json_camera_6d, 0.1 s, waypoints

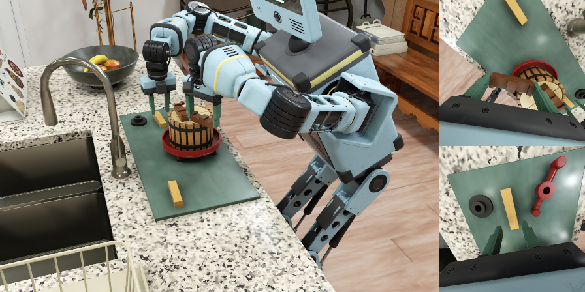R -206 -128 1641, -1 85 52, 92 -20 33, 40. L -46 -80 1359, 0 85 53, -79 -32 52, 83. Base. Camera 814, 0 -86 -52
{"right": {"position": [-0.206, -0.128, 1.641], "rotation": [-0.387, -0.481, 0.787, 0.922, -0.196, 0.334], "gripper": 0.040}, "left": {"position": [-0.046, -0.080, 1.359], "rotation": [-0.610, 0.422, -0.671, -0.792, -0.319, 0.520], "gripper": 0.083}, "base": [0.000, 0.000, 0.000]}

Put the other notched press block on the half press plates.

{"right": {"position": [-0.206, -0.128, 1.641], "rotation": [-0.398, -0.477, 0.784, 0.918, -0.202, 0.343], "gripper": 0.040}, "left": {"position": [-0.017, -0.112, 1.381], "rotation": [-0.841, 0.296, -0.453, -0.541, -0.442, 0.715], "gripper": 0.072}, "base": [0.000, 0.000, 0.000]}
